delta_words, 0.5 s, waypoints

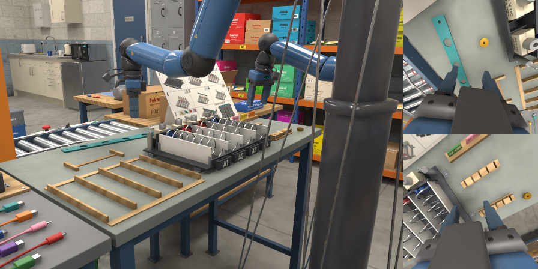R 217 228 1297, -11 97 20, 87 -1 50, 58. L -242 256 1196, 1 100 -1, 24 -1 -97, 58. Base. Camera 1219, 0 27 96, 100 -1 0

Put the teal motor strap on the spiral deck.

R right 0 L left 74 down 68 away 11 tipnear 1 ccw 25 B500500500
